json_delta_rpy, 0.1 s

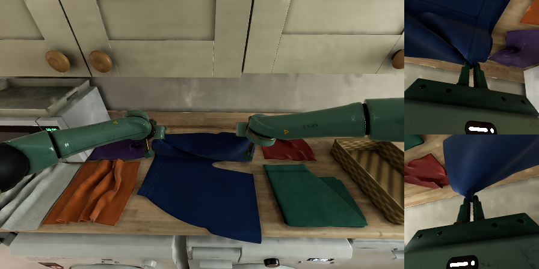R 620 -177 1132, 77 -8 -63, 10 99 0, 8. L 656 189 1070, 64 -7 -77, 10 99 -1, 10. Base. Head 0 40. Camera 111 0 1540, 76 0 -64, 0 -100 0

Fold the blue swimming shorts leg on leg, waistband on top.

{"right": {"position": {"x": -9.3, "y": 1.4, "z": 5.0}, "rotation": {"roll": 0.0, "pitch": 1.6, "yaw": 0.0}, "grip": 0.04}, "left": {"position": {"x": -6.4, "y": 0.6, "z": 2.3}, "rotation": {"roll": -0.2, "pitch": -1.9, "yaw": -0.1}, "grip": 0.06}}
